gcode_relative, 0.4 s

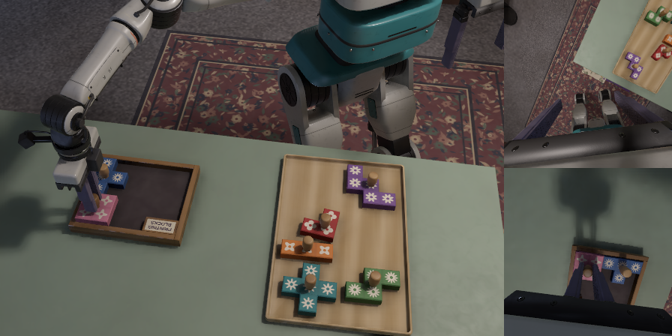R 193 -801 61, 0 0 -100, -83 56 0, 21. L 345 14 282, 0 0 -100, 0 -100 0, 128. Base. Camera 1021 -833 1098, -57 28 -77, 44 90 0

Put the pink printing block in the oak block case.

T1 G91 G1 X-0.1 Y0.0 Z-8.3 A0.0 B0.0 C0.0 S0.0
